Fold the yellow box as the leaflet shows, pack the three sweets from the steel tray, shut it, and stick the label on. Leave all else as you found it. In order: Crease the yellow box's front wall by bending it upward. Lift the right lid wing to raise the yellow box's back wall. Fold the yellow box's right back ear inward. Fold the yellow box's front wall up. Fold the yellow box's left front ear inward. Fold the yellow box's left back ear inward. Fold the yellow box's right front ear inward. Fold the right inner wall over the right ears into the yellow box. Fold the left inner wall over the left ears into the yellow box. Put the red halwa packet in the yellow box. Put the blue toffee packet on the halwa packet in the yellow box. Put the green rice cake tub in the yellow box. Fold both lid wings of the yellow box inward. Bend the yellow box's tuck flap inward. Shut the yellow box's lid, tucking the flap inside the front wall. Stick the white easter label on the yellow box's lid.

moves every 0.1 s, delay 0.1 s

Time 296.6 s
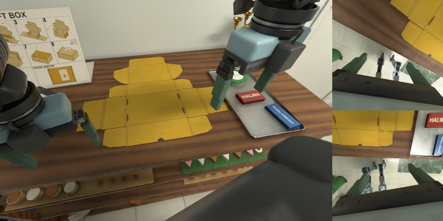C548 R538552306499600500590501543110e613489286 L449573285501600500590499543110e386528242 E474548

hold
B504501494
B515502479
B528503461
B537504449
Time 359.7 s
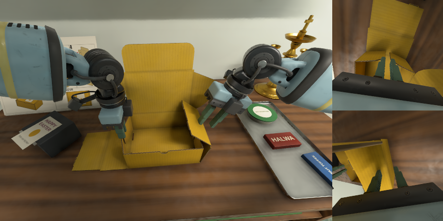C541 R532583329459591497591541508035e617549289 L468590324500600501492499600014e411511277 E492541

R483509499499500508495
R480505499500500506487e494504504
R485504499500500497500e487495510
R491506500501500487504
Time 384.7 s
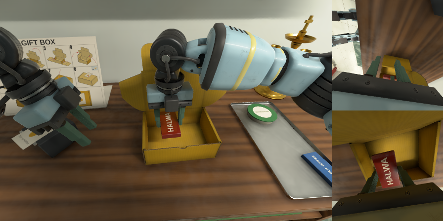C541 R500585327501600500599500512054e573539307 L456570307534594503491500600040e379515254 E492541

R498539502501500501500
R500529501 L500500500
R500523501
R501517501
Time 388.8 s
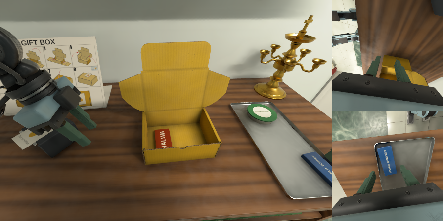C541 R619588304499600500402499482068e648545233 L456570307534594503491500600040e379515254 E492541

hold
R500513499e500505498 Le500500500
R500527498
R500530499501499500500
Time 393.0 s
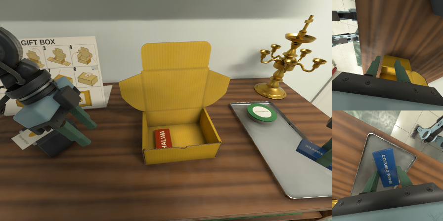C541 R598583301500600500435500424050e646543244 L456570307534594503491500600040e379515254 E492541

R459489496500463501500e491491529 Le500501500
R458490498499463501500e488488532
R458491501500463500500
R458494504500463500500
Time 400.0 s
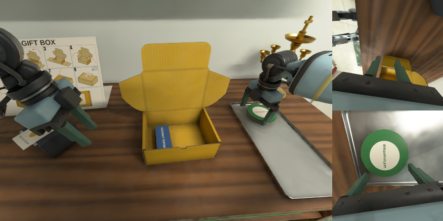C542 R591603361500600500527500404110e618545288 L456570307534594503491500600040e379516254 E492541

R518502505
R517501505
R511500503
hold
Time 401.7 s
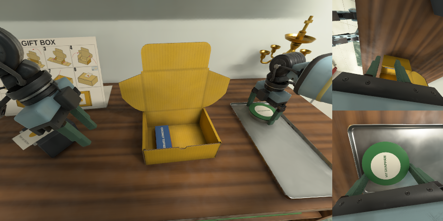C542 R599603363500600500527500404110e619546288 L456570307534594503491500600040e379516254 E492541

R498460492
R497453481500501500500
R494460465500502500500
R489469455500503500500
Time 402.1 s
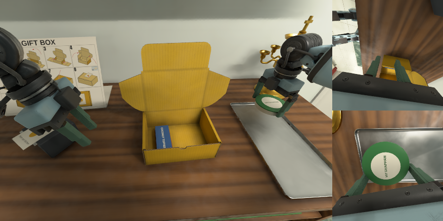C542 R598587357500600500526501403110e622541285 L456570307534594503491500600040e379516254 E492541

R483475452499503500500e522491475 Le500501500
R471481459499503500500
R457488471499503500500
R447494482499503500500
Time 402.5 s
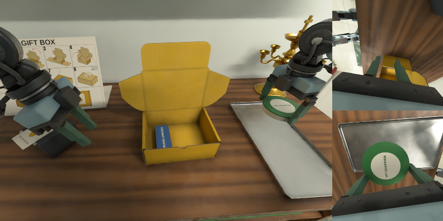C541 R585577337500600500521500402110e630537276 L456570307534594503491500600040e379516254 E492541

R442498490500503501500
R442500494500503501500e475492524
R442500495500503500500
R442499495500503500500
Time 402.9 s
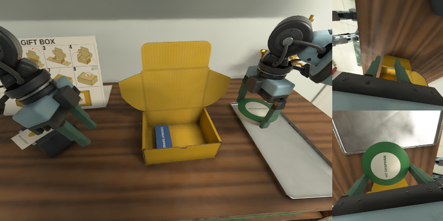C542 R563576334500600500516500401110e623534283 L456569306534594503491500600040e379515254 E492541

R442499495500502501500
R442500495500502501500
R442500495500503500500e458492523
R444504495
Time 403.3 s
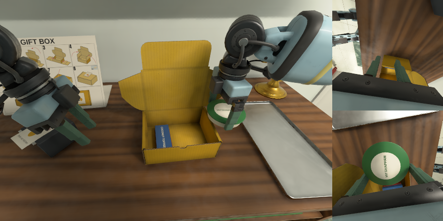C542 R538575331500600500513500401110e608532294 L456569307534594503491500600040e379515254 E492541

R448513496
R459528498
R476543501
R490547502
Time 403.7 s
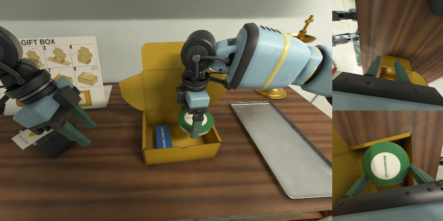C541 R518585330500600499511499401110e591533303 L456569307534594503491500600040e379515254 E492541

R498538501
R500528501
R500522501
R500516501
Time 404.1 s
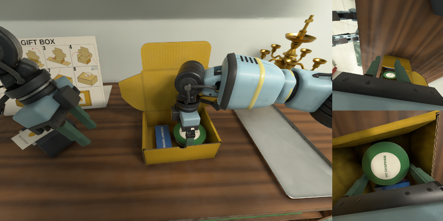C541 R516602331500600500511500401110e588543304 L456569307534594503491500600040e379515254 E492541

hold
R501501500
hold
hold
R500500500
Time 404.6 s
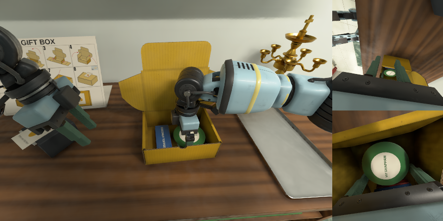C542 R516604331500600500511500401110e588544304 L456569307534594503491500600040e379515254 E492541

hold
R500500499
Re500496500
hold
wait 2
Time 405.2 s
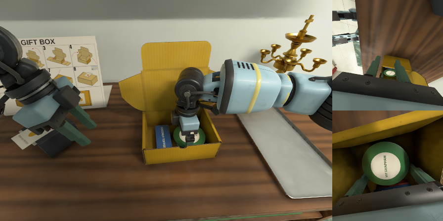C542 R517604331500600500511500401110e588543304 L456569307534594503491500600040e379515254 E492541

R501500500500500500510
hold
R495499500
R485498499
R484485498
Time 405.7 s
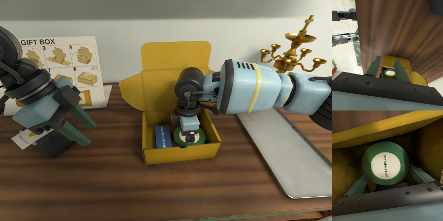C541 R516604331500600500511500401110e588543304 L456569307534594503491500600040e379515254 E492541

R491463499
R501447499
R509445498
R519451496500500502485
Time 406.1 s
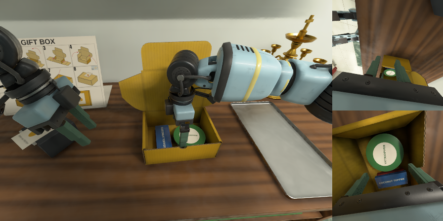C541 R513587330500600500511500401110e586534304 L456569307534594503491500600040e379515254 E492541

R532461493500500505500e536483486
R544472491499500508474
R550482490498500509500
R553490490498500509481
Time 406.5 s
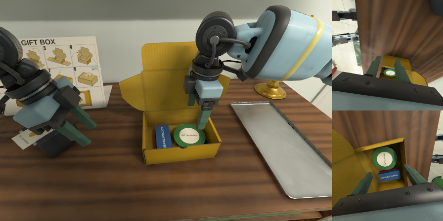C541 R528571327491600500511501401079e605531296 L456570307534594503491500600040e379516254 E492541

R553495490499500509500
R554498491499500509480
R555501491498500509500
R554502492498500509492e539510456
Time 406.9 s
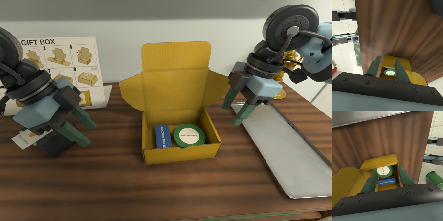C542 R548569323479598498511501401048e623535284 L456570307534594503491500600040e379516254 E492541

R553501492498500509500e534508456
R542500493499500507500
R520501496
hold
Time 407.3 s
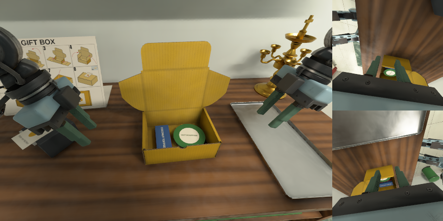C541 R571569320465594497511501401040e638540265 L456569307534594503491500600040e379515254 E492541

hold
hold
hold
B499499500
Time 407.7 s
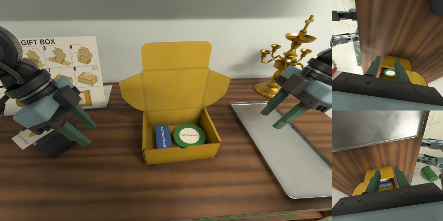C542 R571570320466594496511500401040e638540265 L456569307534594503491500600040e379515254 E492541

B491496502
B477491504
B467487505
B466486505
